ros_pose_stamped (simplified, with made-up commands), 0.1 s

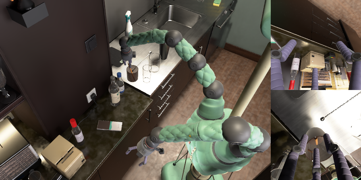R 464 -656 136, -11 -16 -98, -71 -68 19, 40. L 538 86 179, 42 -8 -90, -23 95 -19, 92. Camera 629 618 1367, -11 -63 -77, -99 17 0
right_pose: {position: {x: 0.4641, y: -0.6565, z: 0.1363}, orientation: {x: 0.917, y: -0.388, z: -0.019, w: 0.096}}
right_gripper: {position: 0.0402}
left_pose: {position: {x: 0.5376, y: 0.0865, z: 0.1793}, orientation: {x: -0.135, y: 0.966, z: -0.068, w: 0.209}}
left_gripper: {position: 0.0919}

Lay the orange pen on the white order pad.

right_pose: {position: {x: 0.4631, y: -0.6571, z: 0.1268}, orientation: {x: 0.918, y: -0.385, z: -0.018, w: 0.096}}
left_pose: {position: {x: 0.5375, y: 0.0869, z: 0.1794}, orientation: {x: -0.135, y: 0.966, z: -0.069, w: 0.209}}
